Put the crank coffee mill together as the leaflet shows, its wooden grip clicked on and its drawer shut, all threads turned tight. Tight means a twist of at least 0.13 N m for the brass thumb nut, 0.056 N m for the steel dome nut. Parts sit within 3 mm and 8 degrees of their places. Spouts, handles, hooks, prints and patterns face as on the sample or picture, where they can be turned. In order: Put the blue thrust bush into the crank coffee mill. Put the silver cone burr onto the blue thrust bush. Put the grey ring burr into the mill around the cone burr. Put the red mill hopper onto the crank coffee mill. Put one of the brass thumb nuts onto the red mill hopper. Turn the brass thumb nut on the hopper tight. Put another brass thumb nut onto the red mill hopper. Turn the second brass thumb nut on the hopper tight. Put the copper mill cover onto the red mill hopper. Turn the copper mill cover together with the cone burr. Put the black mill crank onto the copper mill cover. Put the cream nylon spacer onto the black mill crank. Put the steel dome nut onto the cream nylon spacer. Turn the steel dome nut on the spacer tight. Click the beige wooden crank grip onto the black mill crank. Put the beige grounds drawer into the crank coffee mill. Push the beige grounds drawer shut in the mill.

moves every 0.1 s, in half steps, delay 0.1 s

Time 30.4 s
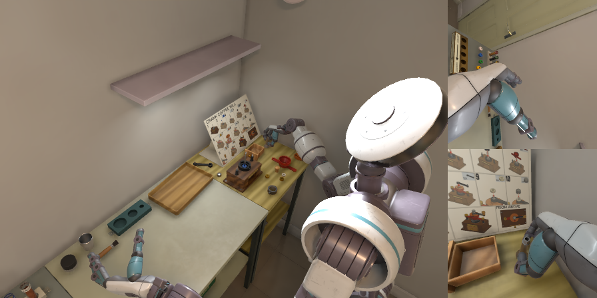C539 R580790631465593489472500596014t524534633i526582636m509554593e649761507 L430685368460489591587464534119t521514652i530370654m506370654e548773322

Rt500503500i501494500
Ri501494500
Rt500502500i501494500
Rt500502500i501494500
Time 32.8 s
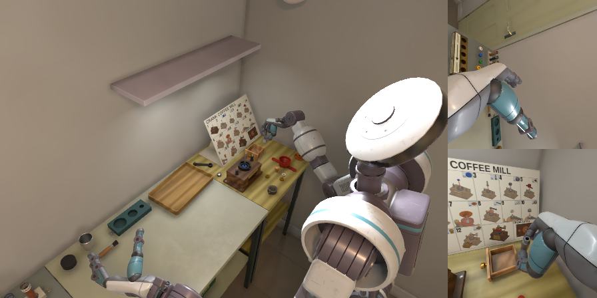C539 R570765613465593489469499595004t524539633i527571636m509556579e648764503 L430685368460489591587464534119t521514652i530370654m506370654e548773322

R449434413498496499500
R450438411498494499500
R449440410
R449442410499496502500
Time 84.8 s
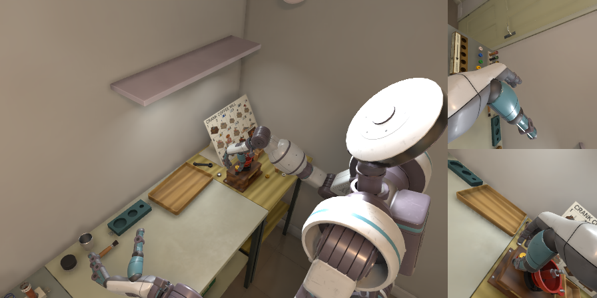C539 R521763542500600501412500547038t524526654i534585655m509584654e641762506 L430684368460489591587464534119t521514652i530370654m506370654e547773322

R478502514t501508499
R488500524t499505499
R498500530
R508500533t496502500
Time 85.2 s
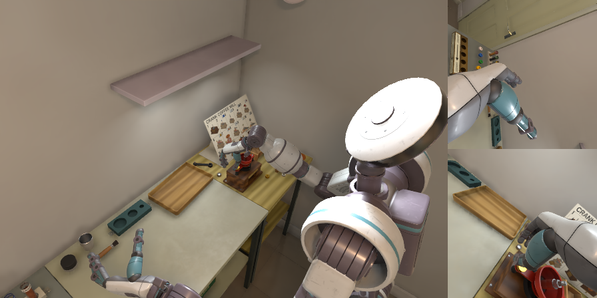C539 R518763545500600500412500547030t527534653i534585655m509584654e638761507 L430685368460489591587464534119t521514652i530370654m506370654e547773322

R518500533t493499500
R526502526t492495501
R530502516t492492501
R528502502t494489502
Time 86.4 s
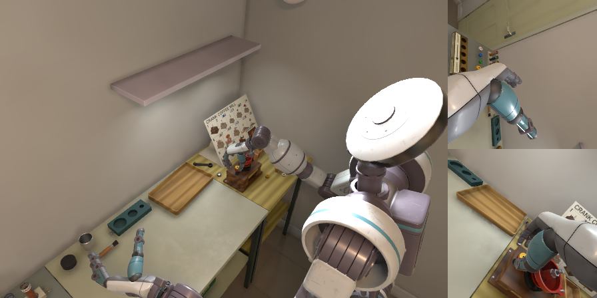C539 R521763542500600500412500547039t522525654i534585655m509584654e642762506 L430684368460489591587464534119t521514652i530370654m506370654e547773322

R478500514t502510499
R488500524t500508499
R498502530t498504499
R508502533t496502499
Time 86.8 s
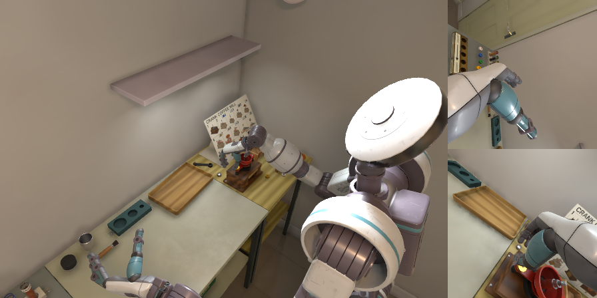C539 R518763545500600500412500547028t528537653i534585655m509584654e638761507 L430685368460489591587464534119t521514652i530370654m506370654e547773322

R518500533t494499500
R526502526t492495501
R528502515t493492501
R528502502t495489502
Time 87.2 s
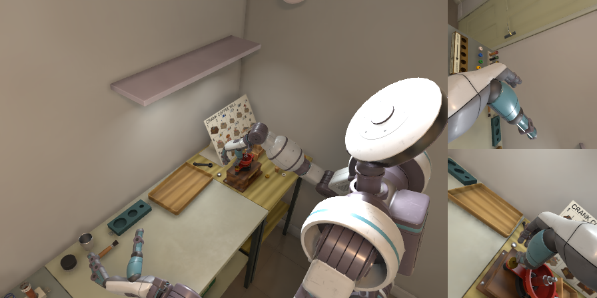C539 R521763550500600500412500547024t522540652i534585655m509584654e641760509 L430685368460489591587464534119t521514652i530370654m506370654e547773322

R521500488t497490502
R512500476t499492501
R502498470t502497500
R497502473t504499500
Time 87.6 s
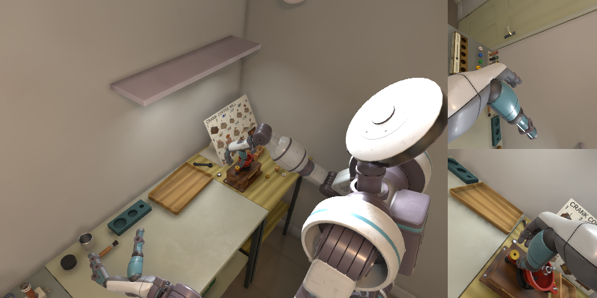C539 R525763547500600501412500547037t516527653i534585655m509584654e645761508 L430684368460489591587464534119t521514652i530370654m506370654e547773322

R497502483t505502500
Rt506505500
R497500498t506506500
Rt506507500
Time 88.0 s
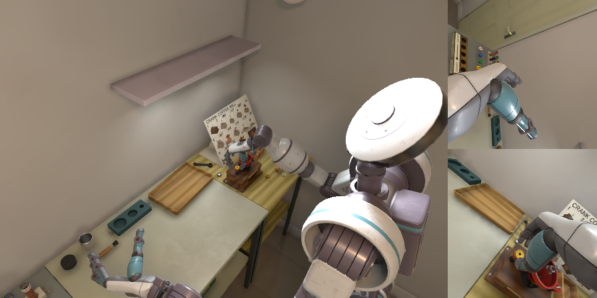C539 R525763545500600501412500547039t519526654i534585655m509584654e645761507 L430684368460489591587464534119t521514652i530370654m506370654e547773322

Rt505508499
R493500495t505510499
R490500493t504511499
R487500491
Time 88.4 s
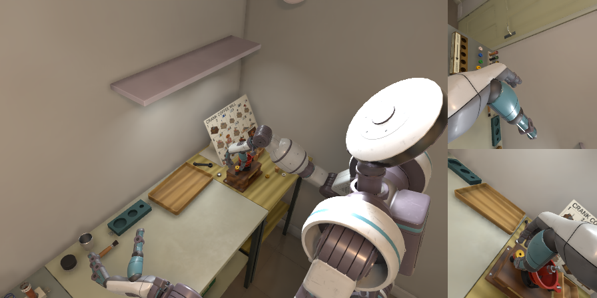C539 R524763544500600500412500547038t522526654i534585655m509584654e645762507 L431684368460489591587464534119t521514652i530370654m506370654e547773322

R486500492t503512498
R486500495t501513498
R486500500
R486500502t497510498
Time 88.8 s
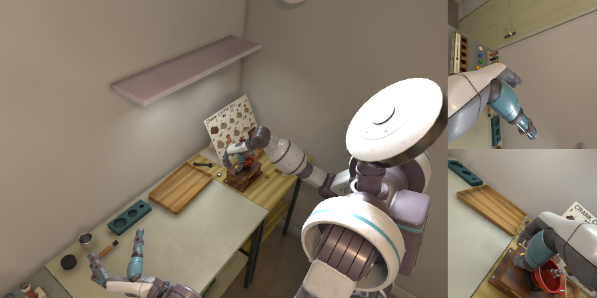C539 R522763542500600500412500547032t527533653i534585655m509584654e642762506 L430685368460489591587464534119t521514652i530370654m506370654e547773322

R486500502t496508498
R489500505t494504498
R490500507t494501499
R490500510t494499500
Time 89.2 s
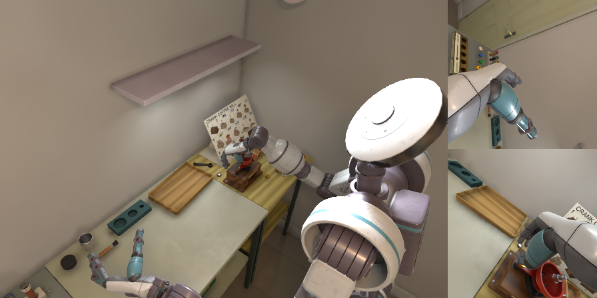C539 R519763543500600500412500547026t525539652i534585655m509584654e640762506 L430685368460489591587464534119t521514652i530370654m506370654e547773322

R491500513t494497500
R494500515t493496500
R498500516t493496500
R500500517t492495501
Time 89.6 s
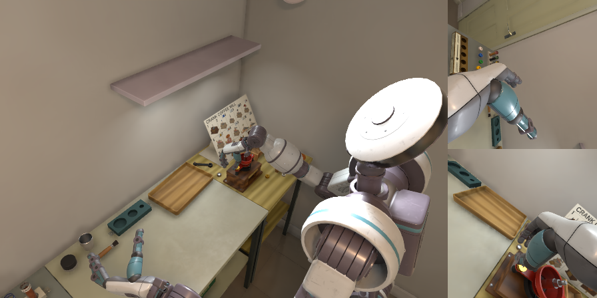C539 R518763544500600500412500547027t524538652i534585655m509584654e639761507 L430685368460489591587464534119t521514652i530370654m506370654e547773322

R502500518t492493501
R506500516t492492501
R508502516t493490501
R510502514t494489502
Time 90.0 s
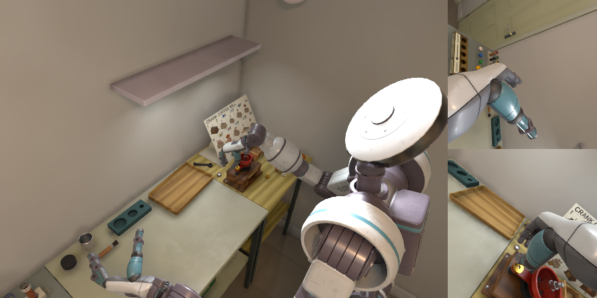C539 R518763547500600500412500547026t521538652i534585655m509584654e639760508 L430685368460489591587464534119t521514652i530370654m506370654e547773322

R510502514t495487502
R512502511t496486502
R513502509t497485502
R515502506t499484502
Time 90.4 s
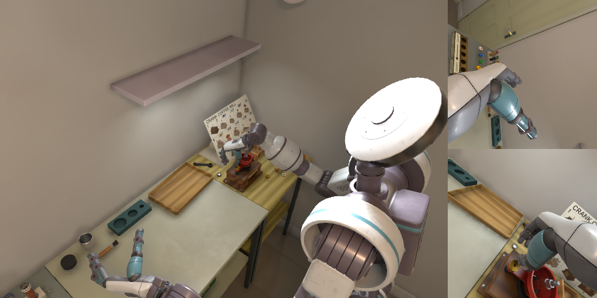C539 R519763550500600500412500547031t515534652i534585655m509584654e640760509 L430685368460489591587464534119t521514652i530370654m506370654e547773322

R514502505t503487502
R513502502t505490502
R513502499t506493501
R512502496t506496501
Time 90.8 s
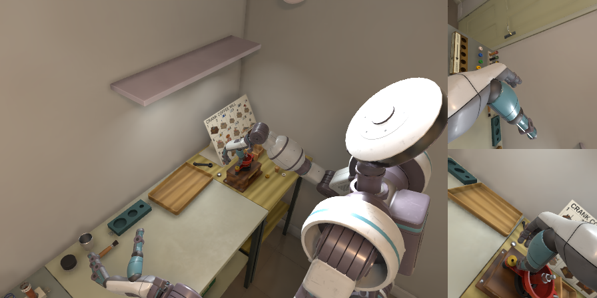C539 R522763550500600501412500547040t516524654i534585655m509584654e642760509 L430685368460489591587464534119t521514652i530370654m506370654e547773322

R512500496t507499500
R509498494t506503500
R507500490t505505500
R505500489t504506499
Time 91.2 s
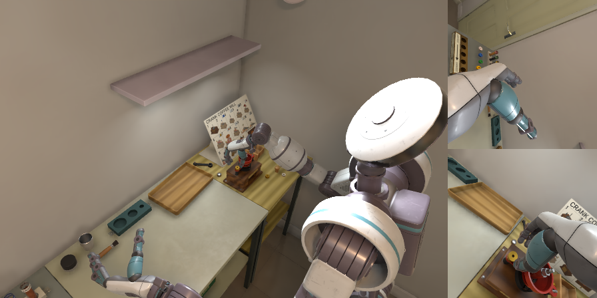C539 R524763549500600501412500547041t521523654i534585655m509584654e644760509 L430684368460489591587464534119t521514652i530370654m506370654e547773322

R505500489t504507499
R502500487t504507499
R499500484t504507499
R496500485t504507499
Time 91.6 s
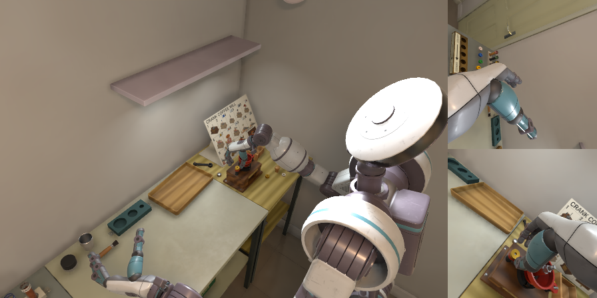C539 R525763547500600501412500547037t520527653i534585655m509584654e646761508 L430684368460489591587465534119t521514652i530370654m506370654e547773322

R496500485t505508499
R493500485
R490500486t506509499
R486502488t506510499
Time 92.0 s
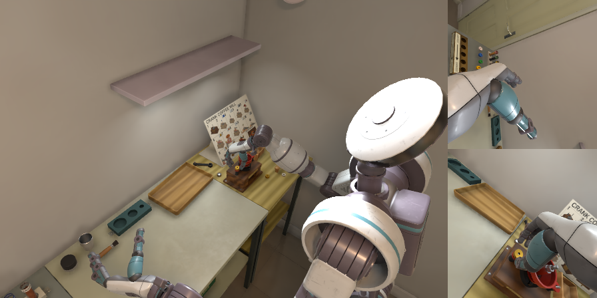C539 R525763545500600501412500547037t520527653i534585655m509584654e645761507 L431684368460489591587465534119t521514652i530370654m506370654e547773322

R485502490
R484502491t506512499
R485502494t505513498
R484502498t502513498
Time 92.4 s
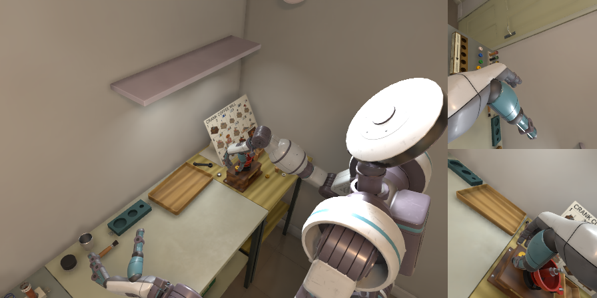C539 R523763542500600500412500547035t526529654i534585655m509584654e643762506 L430684368460489591587464534119t521514652i530370654m506370654e547773322

R484500501t499512498
R486500502t497506499
R489500505t495503499
R490502507t495499500
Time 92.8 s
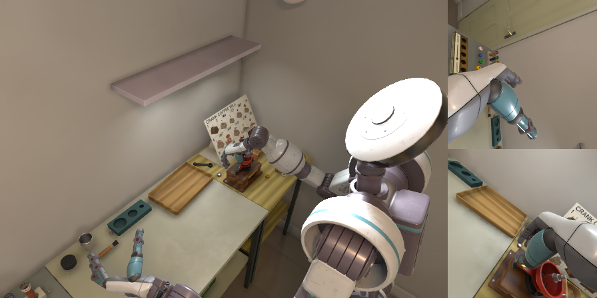C539 R520763543500600500412500547024t526540652i534585655m509584654e641762507 L430685368460489591587464534119t521514652i530370654m506370654e547773322

R491500509t495497500
R492500511t494496500
R495500511t494495500
R498500513t493495501
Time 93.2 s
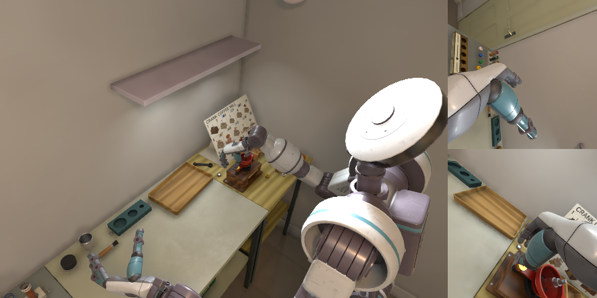C539 R518763544500600500412500547029t525536652i534585655m509584654e639761507 L430685368460489591587464534119t521514652i530370654m506370654e547773322

R500500517t493496501
R503502520t491496500
R505502521
R508502520t487497499
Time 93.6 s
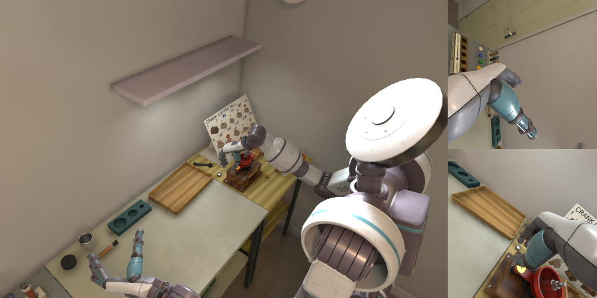C539 R517763545500600500412500548032t529532653i534585655m509584654e638761508 L430685367460489591587464534119t521514652i530370654m506370654e547773322

R500502500t485498499
Rt482498499
Rt482499499
Rt485498499
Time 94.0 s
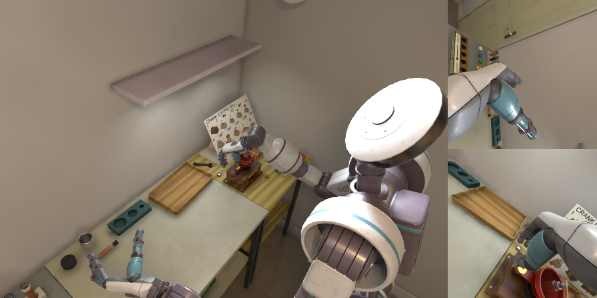C539 R517763544500600500412500548033t524531653i534585655m509584654e638761507 L430685368460489591587464534119t521514652i530370654m506370654e547773322

hold
Rt485498499
R501500508t485498499
R496500502t484498499
R497492500503496500500
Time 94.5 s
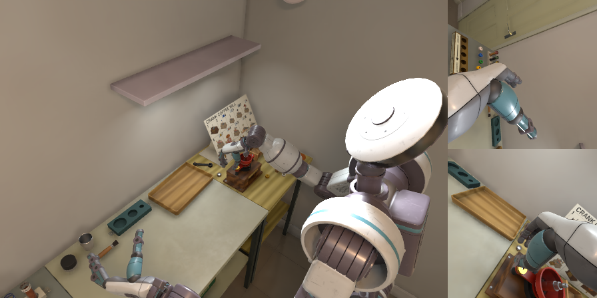C539 R516763544500600500412500548034t522530653i534585655m509584654e637761507 L430685368460489591587464534119t521514652i530370654m506370654e547773322

R502478501503492500500
R510474503503486502500t489500498
R520484502503480502500
R526500499505474503500t509500501
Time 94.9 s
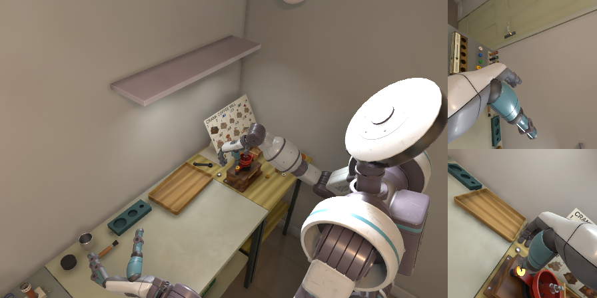C539 R517759544499600502410498543034t508530652i534585655m509584654e639760509 L430685368460489591587464534119t521514652i530370654m506370654e547773322

R527498500508470506500t512501502
R528498498508466506500t511501502
R531500498508464506500
R530502496505466506500t502500500
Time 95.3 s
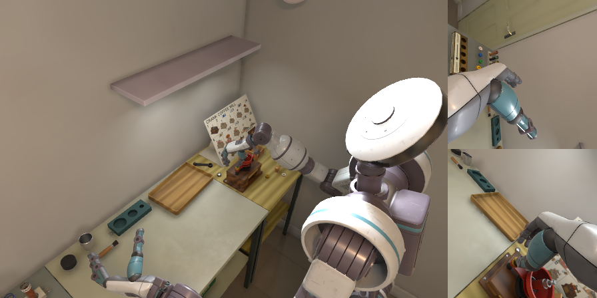C539 R522759543495600507403494522033t520531654i534585655m509584654e650757512 L430685368460489591587464534119t521514652i530370654m506370654e547773322

R527502497505470506500
R520506499505478503500
R514516500503484502500
R508526499502490501500
